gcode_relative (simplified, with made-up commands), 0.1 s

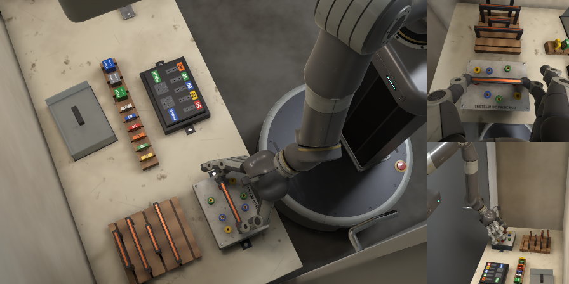R 543 142 82, 64 -1 -77, -1 -100 0, 104, tips 0 -68 176, 30 95 176, 0 60 178, -30 95 176. Camera 691 348 1256, -13 -29 -95, -91 41 0

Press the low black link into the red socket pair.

G91 G1 X-0.4 Y0.2 Z-2.4 A0.0 B0.0 C0.0 S88.7
